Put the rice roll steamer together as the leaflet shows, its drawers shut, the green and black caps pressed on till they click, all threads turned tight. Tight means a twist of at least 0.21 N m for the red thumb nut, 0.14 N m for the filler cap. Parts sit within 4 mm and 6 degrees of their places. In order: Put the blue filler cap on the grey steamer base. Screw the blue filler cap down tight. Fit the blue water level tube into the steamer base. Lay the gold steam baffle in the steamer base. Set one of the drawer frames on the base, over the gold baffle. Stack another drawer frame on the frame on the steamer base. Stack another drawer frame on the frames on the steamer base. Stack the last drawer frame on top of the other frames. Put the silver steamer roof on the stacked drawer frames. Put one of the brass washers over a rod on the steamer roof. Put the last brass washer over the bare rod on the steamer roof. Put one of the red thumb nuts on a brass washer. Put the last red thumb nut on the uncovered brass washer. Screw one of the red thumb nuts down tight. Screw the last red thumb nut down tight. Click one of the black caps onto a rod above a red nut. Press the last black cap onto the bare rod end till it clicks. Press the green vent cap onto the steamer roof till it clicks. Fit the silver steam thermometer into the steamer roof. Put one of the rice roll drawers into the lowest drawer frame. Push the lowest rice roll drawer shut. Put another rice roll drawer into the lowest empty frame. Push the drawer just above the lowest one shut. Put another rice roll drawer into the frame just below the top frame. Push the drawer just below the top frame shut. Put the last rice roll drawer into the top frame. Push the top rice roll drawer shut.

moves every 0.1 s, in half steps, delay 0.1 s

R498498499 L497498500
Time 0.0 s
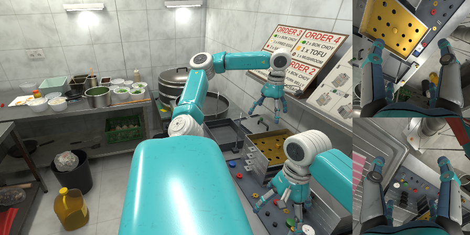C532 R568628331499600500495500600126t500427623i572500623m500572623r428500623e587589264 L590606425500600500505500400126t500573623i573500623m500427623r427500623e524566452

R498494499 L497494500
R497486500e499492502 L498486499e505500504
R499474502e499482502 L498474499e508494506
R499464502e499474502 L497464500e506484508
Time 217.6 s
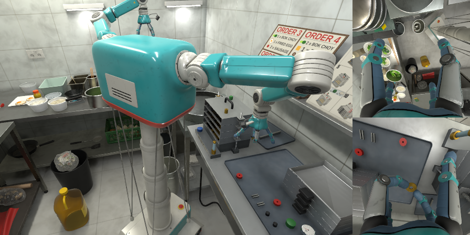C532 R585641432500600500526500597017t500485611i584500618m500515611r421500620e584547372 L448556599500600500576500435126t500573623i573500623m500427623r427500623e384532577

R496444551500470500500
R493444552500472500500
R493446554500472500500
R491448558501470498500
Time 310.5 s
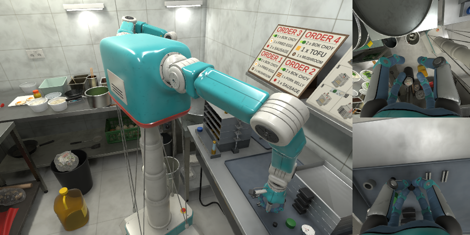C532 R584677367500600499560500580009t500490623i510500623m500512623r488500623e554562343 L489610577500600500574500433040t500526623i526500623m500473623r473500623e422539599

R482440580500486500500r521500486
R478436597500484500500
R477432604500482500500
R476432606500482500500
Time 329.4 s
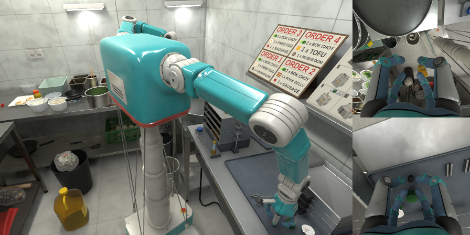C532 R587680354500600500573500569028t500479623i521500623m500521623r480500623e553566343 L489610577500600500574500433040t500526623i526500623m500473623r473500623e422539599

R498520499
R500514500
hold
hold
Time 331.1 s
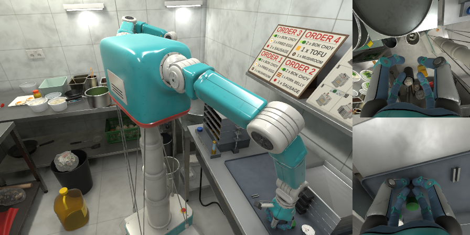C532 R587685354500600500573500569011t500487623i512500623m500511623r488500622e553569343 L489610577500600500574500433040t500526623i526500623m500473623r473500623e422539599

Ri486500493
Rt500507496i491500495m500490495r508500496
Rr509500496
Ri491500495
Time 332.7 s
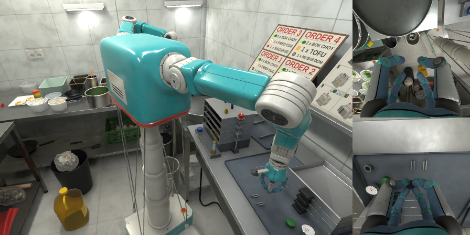C532 R585660378500600499552501585010t500487623i511500623m500510623r488500622e554552344 L489610577500600500574500433040t500526623i526500623m500473623r473500623e422539599

R492430609502466501500t500513493i484499491m500483491r516499491
R491430610500466500500i484499491r516499491
R491430613501464498500i485499491r516499491
R491430613503464500500i485499491m499483490r516499491e537524534
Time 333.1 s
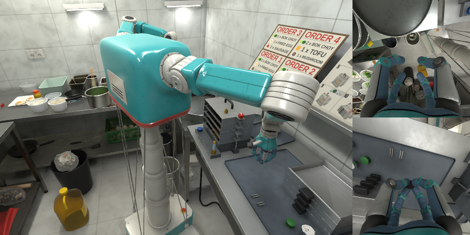C532 R582643406501600499524500597010t500487623i511500623m500510624r488500623e560553348 L489610577500600500574500433040t500526623i526500623m500473623r473500623e422539599

R491430610502464501500i485498491m499483490r516498491
R491430610499466502500i485498491m499483490r516498491
R491432610500466500500i485498491m499484490r516498490
R489432612500464500500i485498491m499484490r516498490
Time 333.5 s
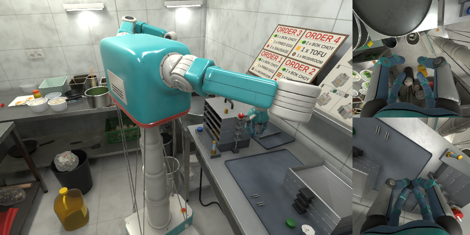C532 R581630427500600500501500600010t500487623i511500623m500510624r488500623e568558356 L489610577500600500574500433040t500526623i526500623m500473623r473500623e422539599

R489436612500464500500i485498491m499484490r516498490
R490448602500470500500i485498492m499484491r516498491
R489460590500472500500i485498492m499484491r516498491
R489478575500478500500i485498492m499484491r516498491
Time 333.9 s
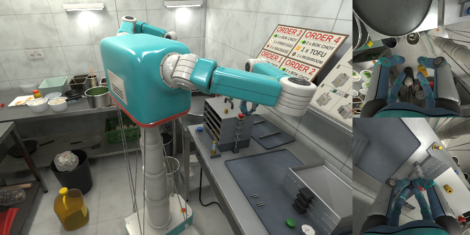C532 R578617453500600499473501596010t500487623i511500623m500510623r488500622e581566381 L490610577500600500574500433040t500526623i526500623m500473623r473500623e422539599

R492492559501484498500i485498491m499484490r516498491
R495506537501490498500t500513492i484498491m499484490r516498491
R497516519500494500500t500512493i486498492m499485491r515498492
R499512507i486498492m499485492r515498492
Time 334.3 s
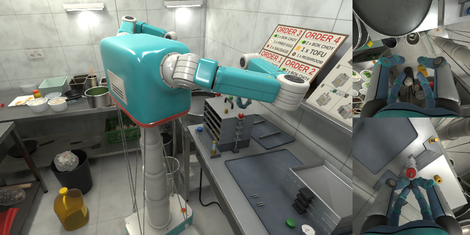C532 R577618462500600499465501594009t500488623i511500623m500510623r488500622e583568390 L489610577500600500574500433040t500526623i526500623m500473623r473500623e422539599

Ri486498492m499485492r515498492
R498498499i486497492m499485491r515498491
Ri486497492m499485491r515498491
Rt500515492i482497490m499481489r518497489
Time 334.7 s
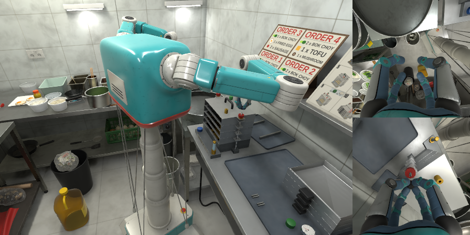C532 R577619462500600499465501594010t500488623i511500623m500510623r488500622e583569391 L489610577500600500574500433040t500526623i526500623m500473623r473500623e422539599

R498500496t500521485i473498480m499472479r527498480
R496504492t500524483i470498477m499469476r530498477
R496504492i470498477m499469476r530498477
R496504492i471498478m499469476r530498477
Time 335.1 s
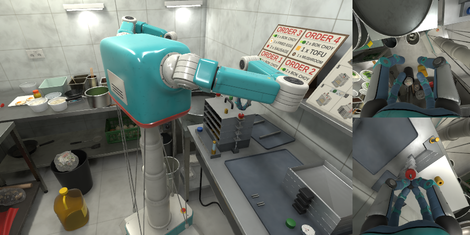C532 R577620461500600500465500594008t500488622i510500622m500510623r488500622e583570390 L489610577500600500574500433040t500526623i526500623m500473623r473500623e422539599

R495504493i471498478m499469476r530498477
R495504493i471498477m499470476r531498476
R496504492i471498477m499470476r531498476
R497504495i471497477m499470476r531498476
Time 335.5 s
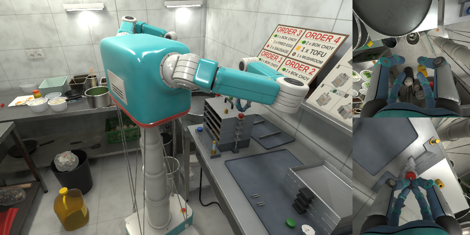C532 R577621460500600500465500594008t500488622i510500622m500510623r488500622e583570389 L489610577500600500574500433040t500526623i526500623m500473623r473500623e422539599

R497506497i471497477m499470476r531497476
R498506499i471497477m498470476r531497476
R498506499i471497477m498470476r531497476
R498508499i471497477m498470476r531497476
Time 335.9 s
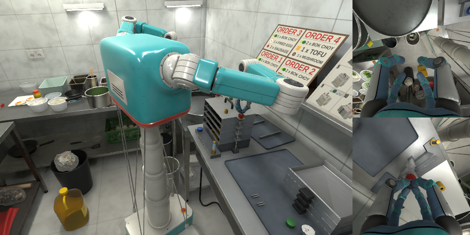C532 R576623459500600499465501594008t500488622i510500622m500510623r488500622e582571388 L489610577500600500574500433040t500526623i526500623m500473623r473500623e422539599

R498508499i471497477m498470476r531497476
R498506499i471497477m498470476r531497476
R498506499i471497478m498470476r531497476
R498510499500498500500t499526480i468497474m498467472r534498471
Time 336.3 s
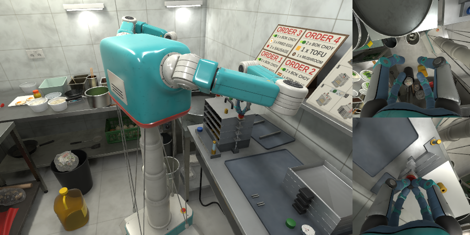C532 R576625460500600500465500594008t500488622i510500622m500510623r488500622e582572388 L489610577500600500574500433040t500526623i526500623m500473623r473500623e422539599

R498512499t499529477i465498469m498464467r537498466
R500514497t499531474i463498465m499462463r539498462
R500518497t499530474i464498465m498462463r539498461
R501498498500500500500t499530474i464498466m498462464r539498462
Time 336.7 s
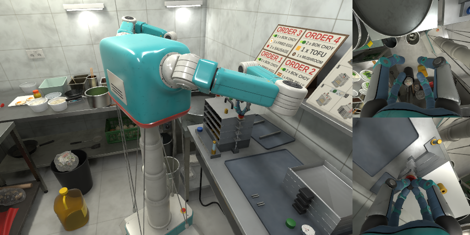C532 R576625460501600500464500593008t500488622i509500622m500509622r488500622e582572388 L489610577500600500574500433040t500526623i526500623m500473623r473500623e422539599

Rt499530474i465498466m498463464r539498462
R501498498t499530474i465498467m498463464r539498462
Rt499530474i465498467m498463464r539498461
Rt499530474i465498467m498463464r539498461
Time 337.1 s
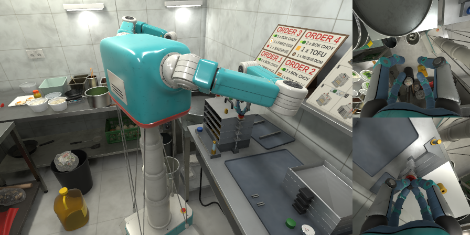C532 R576625460501600500464500593008t500488622i509500621m500509622r488500622e582572388 L489610577500600500574500433040t500526623i526500623m500473623r473500623e422539599

Rt499530474i465498467m498463464r539498461
R500498500t499530474i465497467m498463464r539498461
Rt499530475i465497468m498463465r539498461
Rt499531475i465497468m498463465r539498461
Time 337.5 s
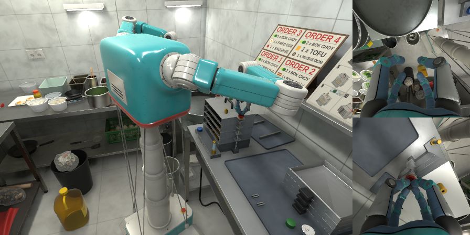C532 R576625460501600500464500593008t500488622i509500622m500509622r488500622e582572388 L489610577500600500574500433040t500526623i526500623m500473623r473500623e422539599

Ri465497468m498463465r539498461
Rt499531474i465497468m498463465r539498461
Rt499531474i465497468m498463465r539498460
Rt499531474i465497468m498463465r540498460
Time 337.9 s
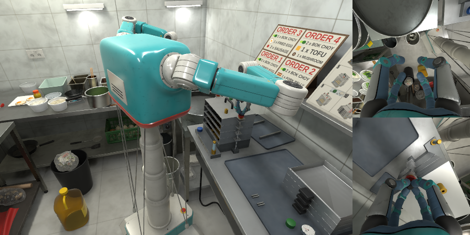C532 R576625460501600500464500593008t500488622i509500622m500509622r488500622e582572388 L489610577500600500574500433040t500526623i526500623m500473623r473500623e422539599

Rt499531474i465497468m498463465r539498460
Rt499531474i465497468m497463465r539498460
Rt499521486i476498483m498475482r528498479
R500498497t500504498i495500498m500495498r506500498
Rt500499500i501500500m500501500r499500500
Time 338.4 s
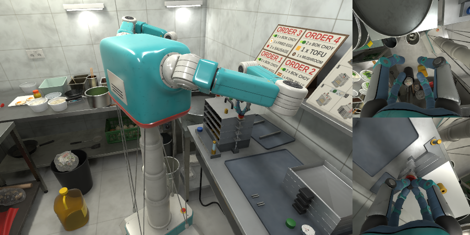C532 R576625460501600500464500593008t500488622i509500622m500509622r488500622e582572388 L489610577500600500574500433040t500526623i526500623m500473623r473500623e422539599

R500500497t500497500i502500500m500502500r498500500
Rt500497499i503500499m500503499r497500499
Rt500494500i508500500m500508500r495500500
Rt500486500i518500500m500518499r485500500
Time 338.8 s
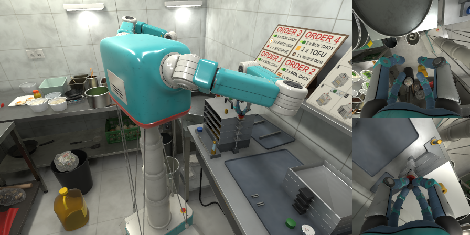C532 R576625460501600500464500593015t500484622i512500622m500513623r484500622e582572388 L489610577500600500574500433040t500526623i526500623m500473623r473500623e422539599

Rt500489501i516500501m500517500r488500501
Rt500492501i511500501m500511501
Rm500504501
hold
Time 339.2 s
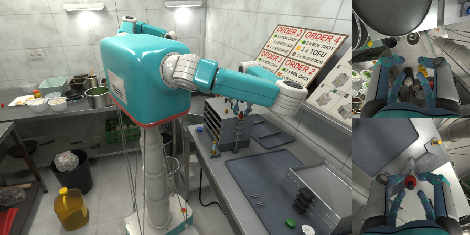C532 R576625459501600500464500593043t500472623i528500623m500529623r473500623e582572388 L489610577500600500574500433040t500526623i526500623m500473623r473500623e422539599

Rr499500500
R498488499
R498468499
R500456494500504500500
R501460483500510500500
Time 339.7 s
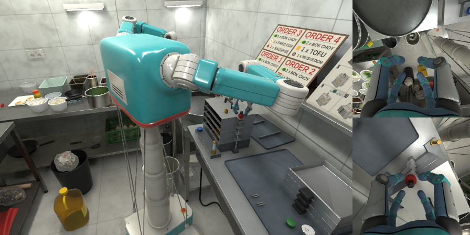C532 R576622459501600500464500593044t500471623i529500623m500529623r472500623e582571388 L490610577500600500574500433040t500526623i526500623m500473623r473500623e422539599

R506474465500518500500
R509492442500528503500
R512510421502540501500
R516528401500550500500
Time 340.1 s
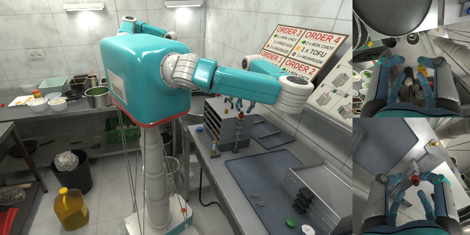C532 R578617450500600500481500598044t500471623i529500623m500529623r472500623e579565375 L490610577500600500574500433040t500526623i526500623m500473623r473500623e422539599

R516542388500558500500
R519552382502564501500
R520556383502564501500
R519560382500564500500
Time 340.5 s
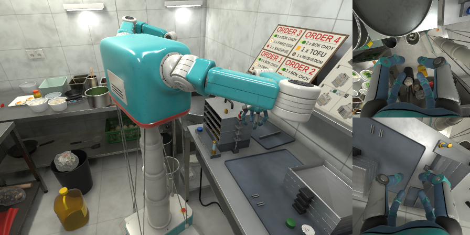C532 R582628426500600501526499597044t500471623i529500623m500529623r472500623e566557355 L489610577500600500574500433040t500526623i526500623m500473623r473500623e422539599

R517560384500564500500
R519562382500564500500
R520562381500564500500
R519560382500562500500
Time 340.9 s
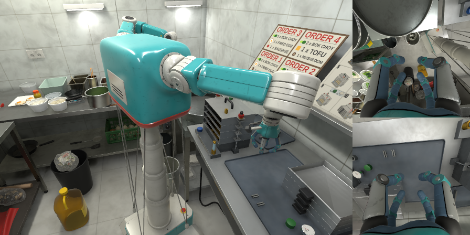C532 R586640403500600501564499577044t500471623i529500623m500529623r472500623e558550347 L489610577500600500574500433040t500526623i526500623m500473623r473500623e422539599

R517560384500562500500
R516562385500564500500
R518564386500562500500
R526564391499560502500
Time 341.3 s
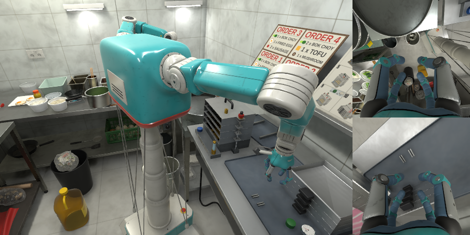C532 R591655375500600501595499533044t500471623i529500623m500529623r472500623e554549343 L489610577500600500574500433040t500526623i526500623m500473623r473500623e422539599

R535564406499556502500
R538564430500546500500e510564506
R534560453500532500500e509564511
R525552474497520500500
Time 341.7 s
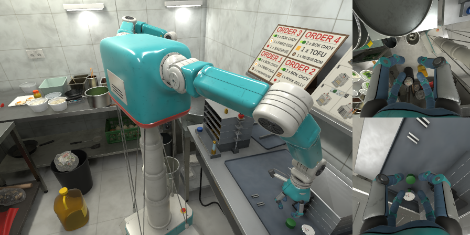C532 R598668358500600501600500498044t500471623i529500623m500529623r472500623e554559343 L489610577500600500574500433040t500526623i526500623m500473623r473500623e422539599

R509540486497510500500
R504518495
R501502498
hold
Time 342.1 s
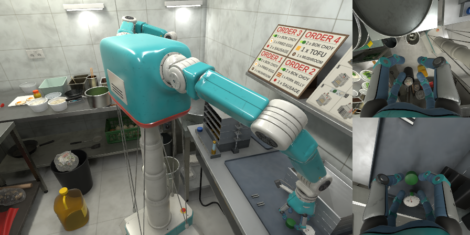C532 R601677354499600500599501488044t500471623i529500623m500529623r472500623e556569345 L489610577500600500574500433040t500526623i526500623m500473623r473500623e422539599

hold
hold
R499506502
R497516503
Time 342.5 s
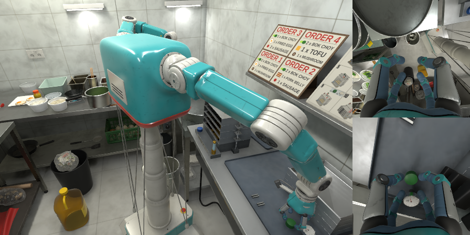C532 R602678354500600500599500488044t500471623i529500623m500529623r472500623e556570346 L489610577500600500574500433040t500526623i526500623m500473623r473500623e422539599

R496522505
R497524503
R499520502
R500514500
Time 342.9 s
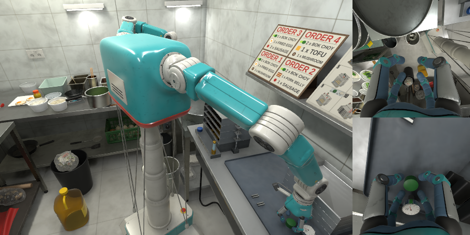C532 R601683355500600500599501488044t500471623i529500623m500529623r472500623e556573347 L489610577500600500574500433040t500526623i526500623m500473623r473500623e422539599

hold
R498500499
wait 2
Rt500505500i496500500m500496500r504500500
Rt500506500i495500500m500495500r505500500
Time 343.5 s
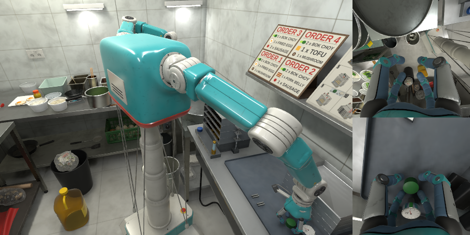C532 R601684355500600500599500488044t500471623i529500623m500529623r472500623e556575347 L489610577500600500574500433040t500526623i526500623m500473623r473500623e422539599

Rt500506500m500495500r505500500
Rt500506500i495500500m500495500r505500500
Rt500506500i495500500m500495500r505500500
Rt500506500i495500500m500495500r505500500
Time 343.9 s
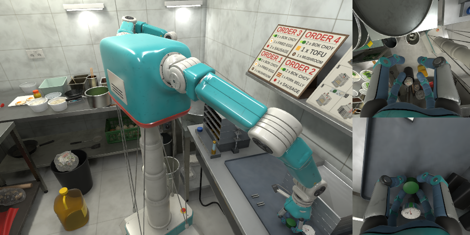C532 R601684355500600500599500488031t500479623i523500623m500523623r477500623e556575347 L489610577500600500574500433040t500526623i526500623m500473623r473500623e422539599

Rt500501500i495500500m500499500r503500500
Rt500500499i497500500r500500499
Rt500506497i495500498m500492497r507500497
Rt500510496i490500495m500487495r512500495
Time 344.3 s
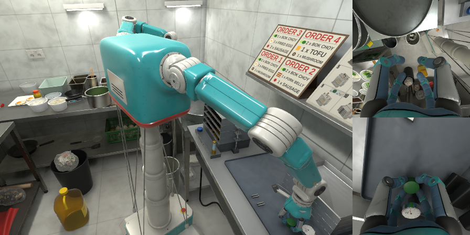C532 R601684355500600500599500488029t500480624i520500624m500523624r478500624e556575347 L489610577500600500574500433040t500526623i526500623m500473623r473500623e422539599

hold
hold
hold
hold
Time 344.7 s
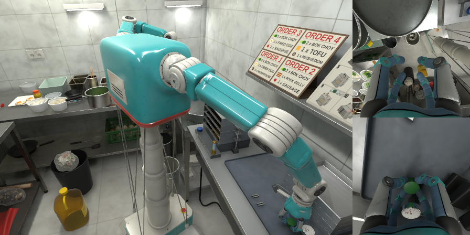C532 R601684355500600500599500488026t500482623i519500623m500521624r479500623e556575347 L489610577500600500574500433040t500526623i526500623m500473623r473500623e422539599

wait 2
R500478500t500511495i487500494m500484493r515500494
R499458502t500512495i485500493m500482492r517500493
R495452506t500512494r517500492
R489456517500496500500
